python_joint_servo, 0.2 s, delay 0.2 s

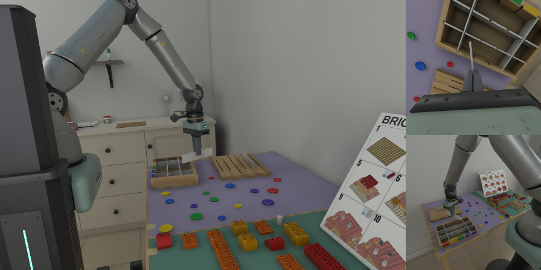R joints 49 41 -15 109 18 32 -11, 284 -430 87, 0 -1 -100, 90 43 0, 2. Torso joints 539. Base. Camera -727 -252 369, 96 -19 -21, -21 -98 -6
arm.servo_j([0.851, 0.711, -0.258, 1.896, 0.310, 0.567, -0.185])
arm.gripper.move(0.002)
torso.move(0.539)
base.move(0.000, 0.000, 0.000)

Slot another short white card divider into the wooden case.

arm.servo_j([0.746, 0.659, -0.320, 2.033, 0.409, 0.511, 0.060])
arm.gripper.move(0.000)
